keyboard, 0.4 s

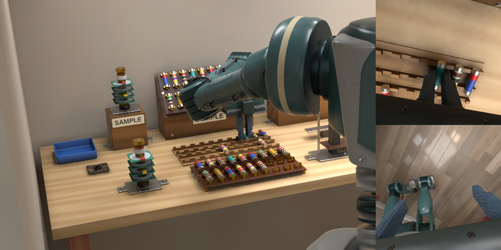R 755 360 1093, 0 100 0, 87 0 -49, 110. L 117 629 1634, 1 100 0, 96 -1 26, 11. Base. Camera 648, -2 34 94, 100 7 0

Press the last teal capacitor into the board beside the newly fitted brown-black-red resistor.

L> d1 r23 s4 x11
